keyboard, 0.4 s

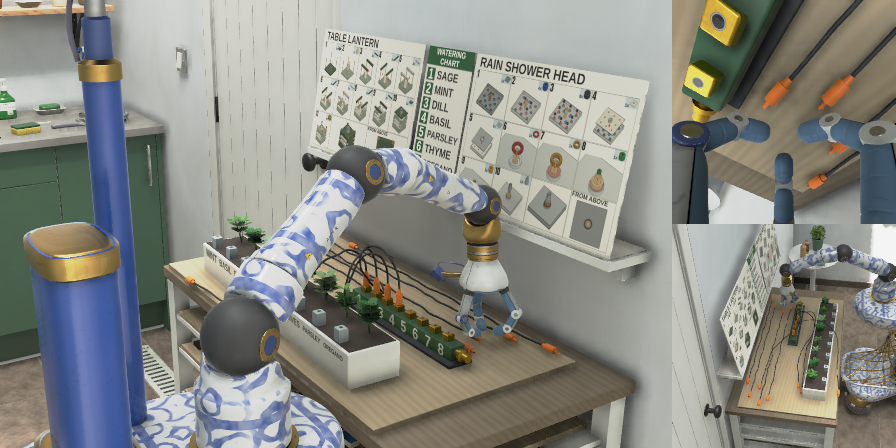R 283 723 1530, 6 99 -12, 81 3 59, 29, tips 0 -23 133, 19 11 133, -20 11 133. Base. Camera 1623, 0 31 95, 100 0 0

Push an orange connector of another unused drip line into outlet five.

> a20 f9 w60 i1 q3 l2
